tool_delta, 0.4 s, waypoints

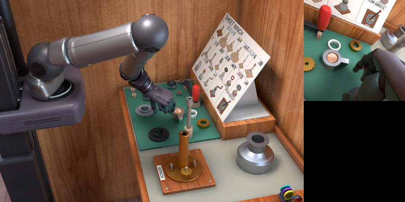R 18 871 1174, 2 99 12, 99 0 -15, 30, tips 15 15 124, 15 78 126, 7 43 74, -10 40 66, -21 39 59. Base. Camera 954, -2 57 82, 100 3 0

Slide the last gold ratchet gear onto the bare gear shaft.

R594509538500498501499t500500500i500500500m500500500r500501499l500500500 B500500500
